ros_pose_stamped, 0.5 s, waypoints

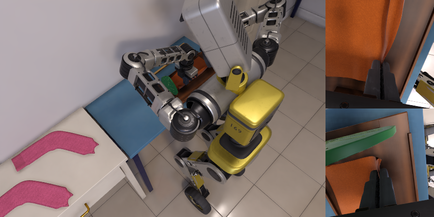R 317 -253 836, 0 0 -100, -100 2 0, 3. L 321 -75 836, 1 0 -100, -100 1 -1, 2. Base. Camera -206 489 1796, 43 -32 -84, -69 -72 -8
right_pose: {position: {x: 0.3169, y: -0.2535, z: 0.8355}, orientation: {x: -0.701, y: 0.713, z: -0.001, w: 0.001}}
right_gripper: {position: 0.0027}
left_pose: {position: {x: 0.3212, y: -0.0754, z: 0.8360}, orientation: {x: -0.702, y: 0.712, z: -0.002, w: 0.002}}
left_gripper: {position: 0.0022}
base: {forward: 0.0000, left: 0.0000, turn_left: 0.000}

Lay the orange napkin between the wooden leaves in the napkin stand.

right_pose: {position: {x: 0.2975, y: -0.2532, z: 0.8179}, orientation: {x: -0.699, y: 0.715, z: 0.000, w: 0.000}}
right_gripper: {position: 0.0049}
left_pose: {position: {x: 0.3010, y: -0.0759, z: 0.8181}, orientation: {x: -0.702, y: 0.712, z: -0.001, w: -0.002}}
left_gripper: {position: 0.0006}
